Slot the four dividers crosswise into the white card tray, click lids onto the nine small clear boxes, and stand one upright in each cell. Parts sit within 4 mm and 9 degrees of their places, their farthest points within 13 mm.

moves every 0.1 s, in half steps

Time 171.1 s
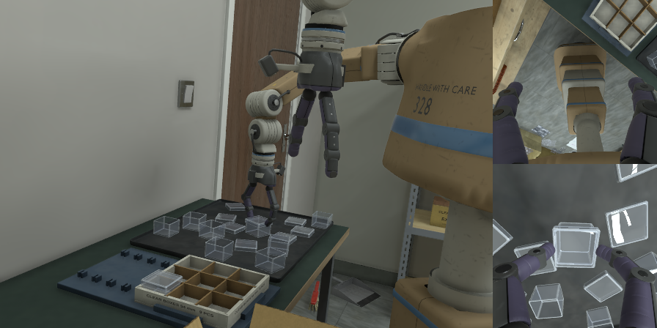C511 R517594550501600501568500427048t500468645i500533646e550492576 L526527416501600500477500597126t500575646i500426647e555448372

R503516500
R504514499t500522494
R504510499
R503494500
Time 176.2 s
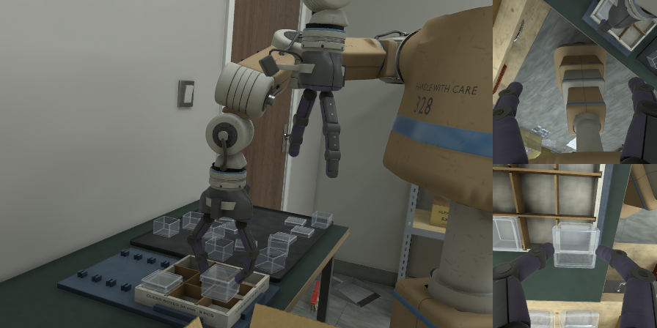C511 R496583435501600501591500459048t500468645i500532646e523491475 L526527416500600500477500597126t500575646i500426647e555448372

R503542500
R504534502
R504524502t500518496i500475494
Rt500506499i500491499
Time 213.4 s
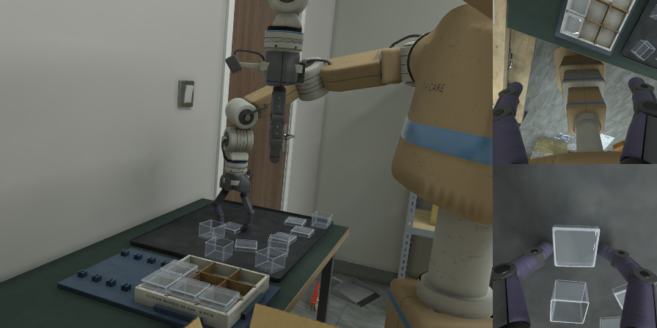C511 R499601555500600500584500446053t500466646i500535646e544499557 L514527434500600500505500600126t500575646i500426647e530448383

Rt500505500i500495500
R502496499t500501500i500499500
R504482499t500504499i500494499e498486501
R503464498i500493499e502476506
R500446493t500505499e502468506
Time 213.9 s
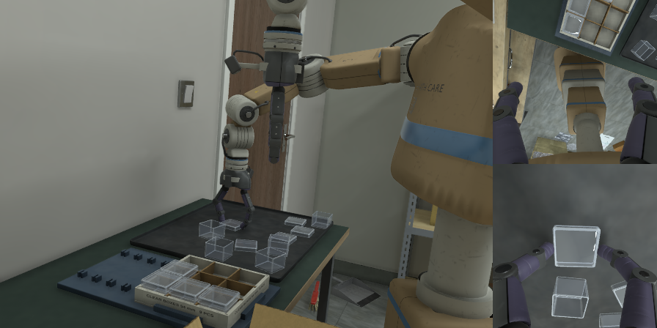C511 R499598555500600500584500446051t500467646i500535646e544496558 L513527435501600500505500600126t500575646i500426647e530448383

R495438486500502500500i500493499
R481452467500506500500
R466478445500508500500
R455492434500508500500
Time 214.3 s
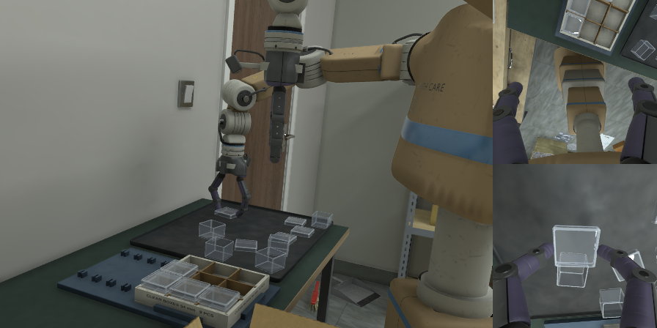C511 R494589549500600500582500443051t500467646i500534646e541491556 L514527434500600500505500600126t500575646i500426647e530448383

R455498434500508500500
R467498447500506500500
R482498468500504500500
R494498485
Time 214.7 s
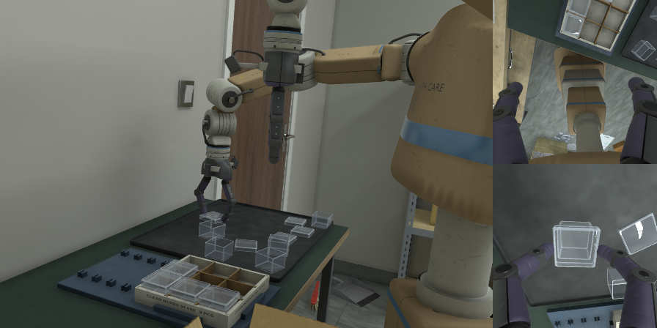C511 R486589538500600500580500440051t500467646i500534646e534493545 L513527434501600500505500600126t500575646i500426647e530448383

hold
hold
R503496498
hold
hold
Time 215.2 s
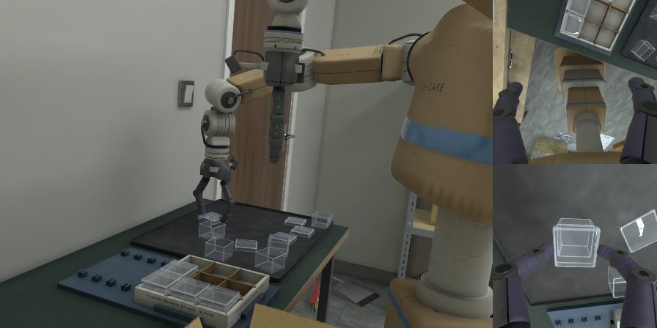C511 R486590538500600500580500439051t500467646i500534646e534494544 L513527434501600500505500600126t500575646i500426647e530448383

R502504499503500500500t500510498i500485497
R502514499504502499500t500517496i500474494
R502520499t500523494i500467490
R503522498t500523493
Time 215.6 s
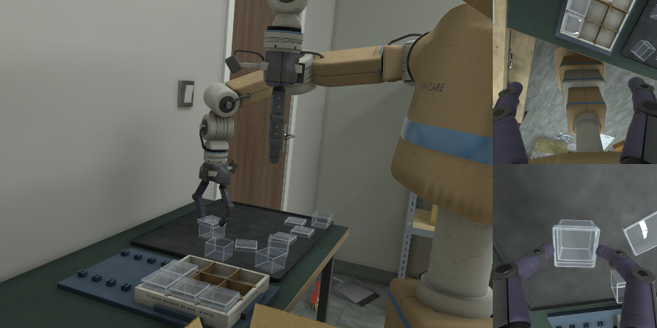C511 R486593538500600501579501439049t500468646i500533646e533496542 L513527434501600500505500600126t500575646i500426647e530448383

R506522498t500524493i500467490
R504516499
R506514498t500523493
R506510498
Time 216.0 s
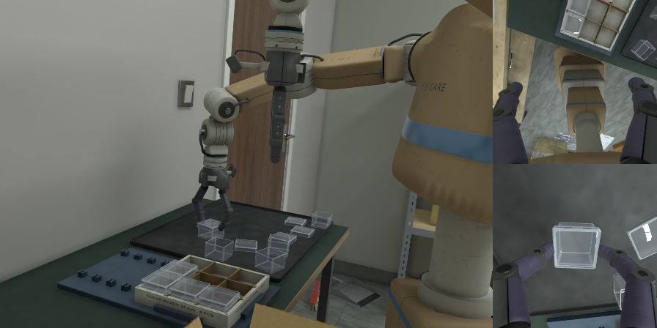C511 R485595538500600502579501439048t500468646i500533646e533498540 L514527434500600500505500600126t500575646i500426647e530448384

R506496498
R506476498
R505446497
R505424497
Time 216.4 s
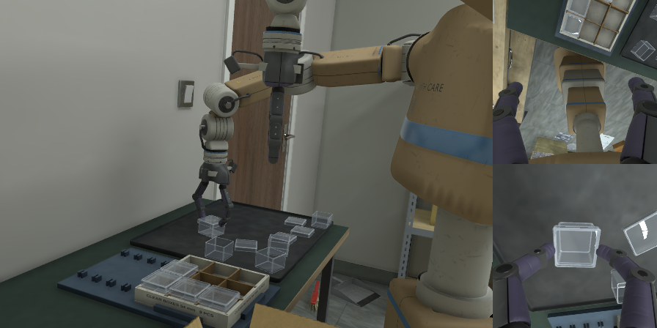C511 R485590538500600502579501439048t500469646i500533646e533494543 L513528435501600500505500600126t500575646i500426647e530448384

R505434497
R506456498
R503478498
R503492498
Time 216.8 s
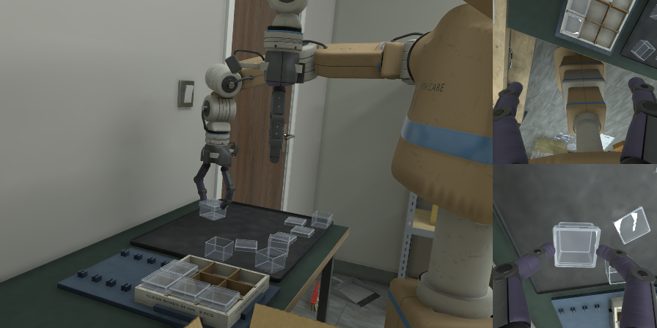C511 R486580538500600502579501439048t500469646i500533646e534488546 L513527434501600500505500600126t500575646i500426647e530448383

hold
hold
hold
hold
R502490482500498500500
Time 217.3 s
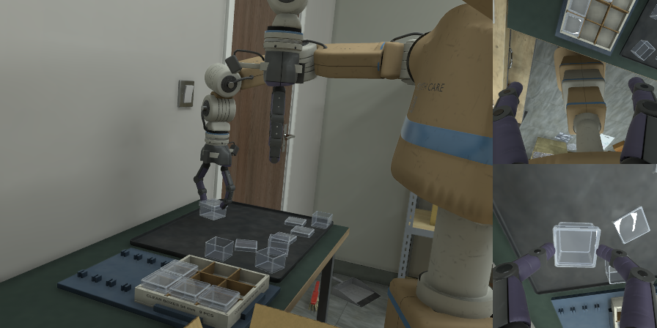C511 R486580538500600502579501439048t500469646i500533646e534488546 L513527434501600500505500600126t500575646i500426647e530448383

R499484461500496500500
R496486429500494500500
R496494405500492500500
R497498392500490500500
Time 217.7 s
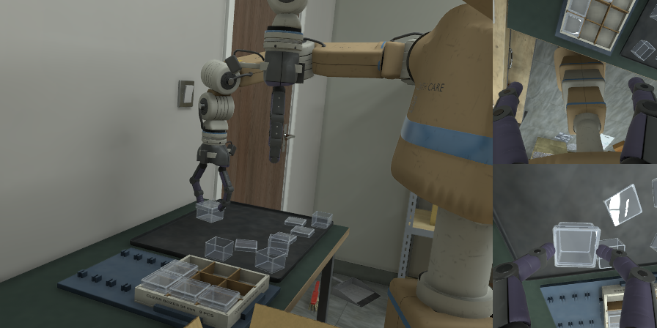C511 R484579524500600502582501442048t500469646i500533646e531488539 L513527434501600500505500600126t500575646i500426647e530448383

R497498389498490501500
R497500392497490500500
R496500390499488498500
R497498389500488500500
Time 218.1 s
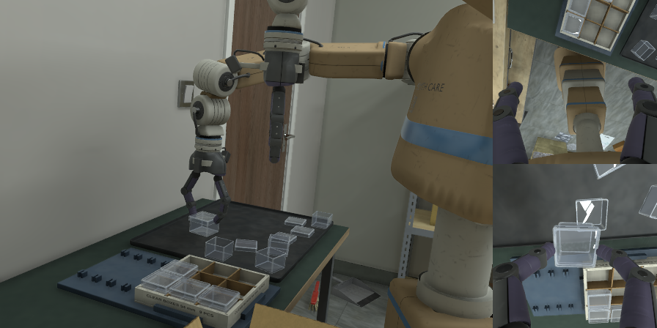C511 R483579500501600501586500449048t500469646i500533646e526489523 L513527435501600500505500600126t500575646i500426647e530448384

R497498392500490503500
R496498397498490501500
R497498406498490501500
R499498430
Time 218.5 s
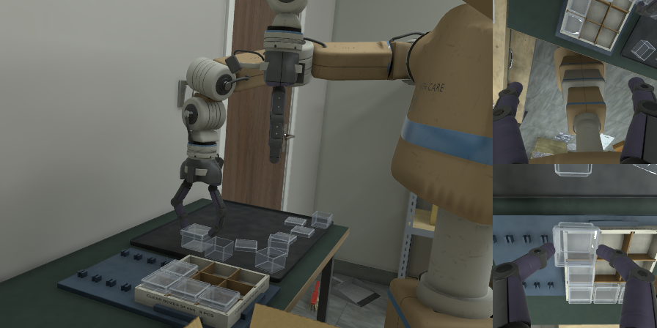C511 R481579479500600500590500456048t500469646i500533646e525491503 L513527434501600500505500600126t500575646i500426647e530448384

R502498454501496502500
R503496480
hold
R504496502498500501500
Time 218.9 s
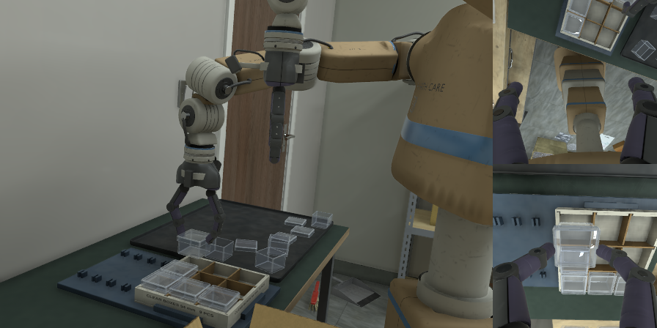C511 R481579472500600501591500458048t500469646i500533646e527492494 L513527434501600500505500600126t500575646i500426647e530448384

hold
hold
hold
hold
R508498504
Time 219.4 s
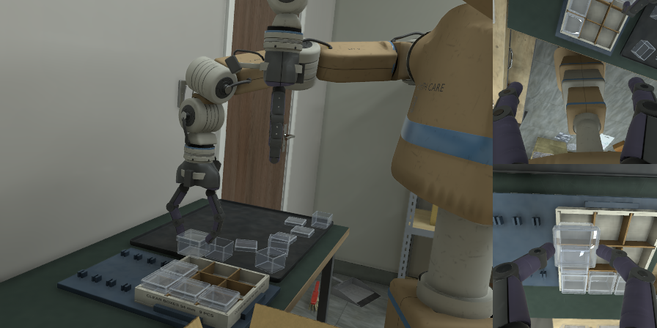C511 R481579472500600500591500458048t500469646i500533646e527492495 L513527434501600500505500600126t500575646i500426647e530448384

R510498507
hold
hold
hold
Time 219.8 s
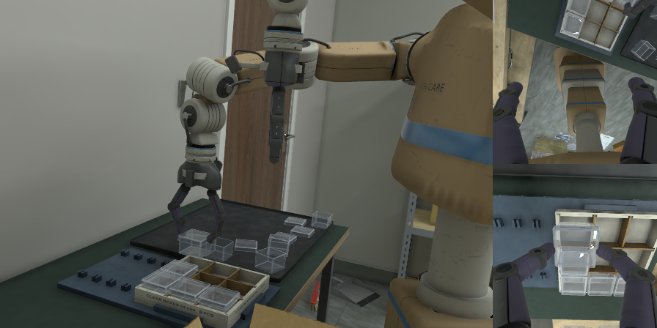C511 R481580473500600500591500458048t500469646i500533646e526492497 L513527434501600500505500600126t500575646i500426647e530448384

R506512501
R506528501i500466488e505524479
R507540500e509532471
R507544500e511538467
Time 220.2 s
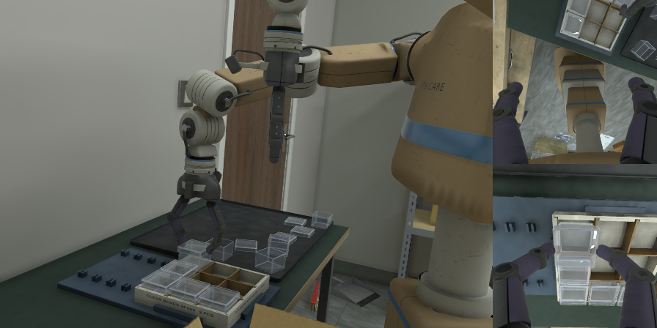C511 R481587473500600500591500458048t500469646i500533646e527495494 L513527434501600500505500600126t500575646i500426647e530447384

R506538501e512536469
R506524501t500517496i500474493e508528477
Rt500506499i500491499e504514488
R506496501t500499500i500501500e499502496
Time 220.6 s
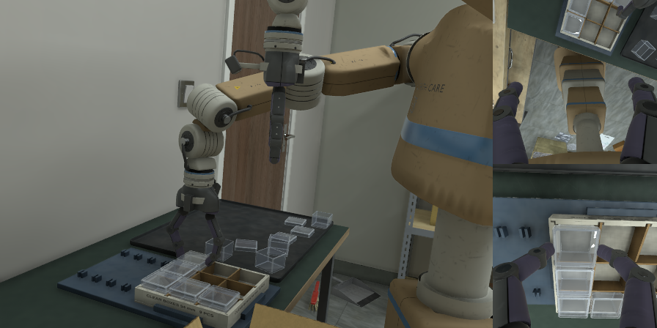C511 R481591473500600500591500458050t500468646i500534646e529501490 L513527434501600500505500600126t500575646i500426647e530448384

Rt500497500i500503500e499498498
R507492503502500499500t500495500i500505500
R508476504t500493500i500505500e494482509
R512460506500502500500t500495500i500503500e483468539
